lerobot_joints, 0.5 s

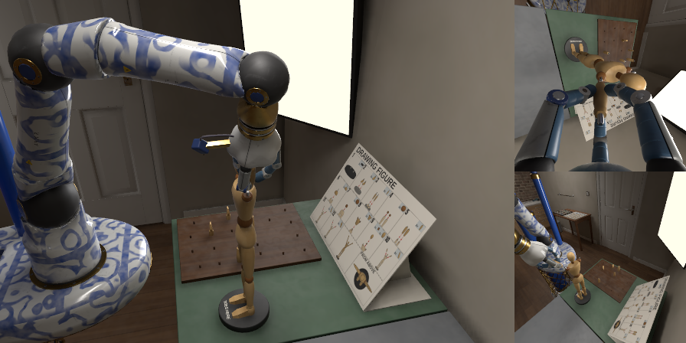R joints 58 20 36 84 14 91 -84, 454 -117 442, 0 47 -88, 49 77 41, 14, tips 0 -15 146, 14 8 146, -13 8 147. Torso joints 588. Base. Camera 334 -773 828, 18 85 -49, 98 -21 -2
{"j1.pos": 57.6, "j2.pos": 20.1, "j3.pos": 35.8, "j4.pos": 83.7, "j5.pos": 14.1, "j6.pos": 91.0, "j7.pos": -83.8, "grip.pos": 10, "thumb_x.pos": 0.0, "thumb_y.pos": -15.1, "thumb_z.pos": 146.0, "index_x.pos": 13.5, "index_y.pos": 7.6, "index_z.pos": 146.2, "middle_x.pos": -13.0, "middle_y.pos": 7.7, "middle_z.pos": 146.6, "t1.pos": 588.2, "forward.pos": 0.0, "left.pos": 0.0, "turn_left.pos": 0.0}

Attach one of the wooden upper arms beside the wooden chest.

{"j1.pos": 57.4, "j2.pos": 19.6, "j3.pos": 35.9, "j4.pos": 85.4, "j5.pos": 14.3, "j6.pos": 89.5, "j7.pos": -83.9, "grip.pos": 0, "thumb_x.pos": 0.0, "thumb_y.pos": -6.3, "thumb_z.pos": 141.6, "index_x.pos": 1.2, "index_y.pos": 1.1, "index_z.pos": 139.7, "middle_x.pos": -0.1, "middle_y.pos": 0.0, "middle_z.pos": 139.8, "t1.pos": 588.2, "forward.pos": 0.0, "left.pos": -0.2, "turn_left.pos": 0.0}
